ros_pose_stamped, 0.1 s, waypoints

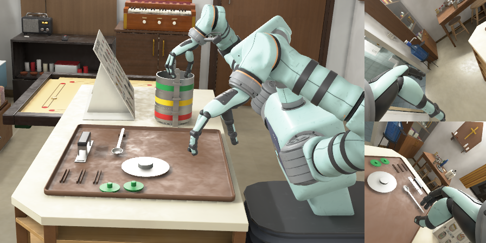R 439 -225 242, 0 -1 -100, 99 15 0, 26, tips 12 20 104, 20 58 105, 5 59 105. L 386 430 267, 0 0 -100, -87 -50 0, 81, tips 13 10 103, 18 -89 104, 3 -90 105. Base. Camera 487 1382 640, -4 -94 -33, -100 2 5
right_pose: {position: {x: 0.4394, y: -0.2250, z: 0.2419}, orientation: {x: 0.651, y: 0.759, z: -0.006, w: 0.003}}
right_gripper: {position: 0.0258}
right_thumb: {thumb_x: 0.0125, thumb_y: 0.0201, thumb_z: 0.1043}
right_index: {index_x: 0.0198, index_y: 0.0581, index_z: 0.1049}
right_middle: {middle_x: 0.0052, middle_y: 0.0589, middle_z: 0.1049}
left_pose: {position: {x: 0.3864, y: 0.4296, z: 0.2673}, orientation: {x: -0.866, y: 0.499, z: 0.000, w: 0.002}}
left_gripper: {position: 0.0806}
left_thumb: {thumb_x: 0.0127, thumb_y: 0.0104, thumb_z: 0.1033}
left_index: {index_x: 0.0178, index_y: -0.0891, index_z: 0.1042}
left_middle: {middle_x: 0.0034, middle_y: -0.0896, middle_z: 0.1052}
base: {forward: 0.0000, left: 0.0000, turn_left: 0.000}

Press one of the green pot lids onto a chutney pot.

right_pose: {position: {x: 0.4446, y: -0.1978, z: 0.2373}, orientation: {x: 0.622, y: 0.783, z: -0.002, w: -0.001}}
right_gripper: {position: 0.0257}
right_thumb: {thumb_x: 0.0127, thumb_y: 0.0201, thumb_z: 0.1043}
right_index: {index_x: 0.0198, index_y: 0.0581, index_z: 0.1048}
right_middle: {middle_x: 0.0051, middle_y: 0.0581, middle_z: 0.1049}
left_pose: {position: {x: 0.3863, y: 0.4290, z: 0.2677}, orientation: {x: -0.864, y: 0.504, z: -0.001, w: 0.000}}
base: {forward: 0.0004, left: 0.0007, turn_left: 0.000}
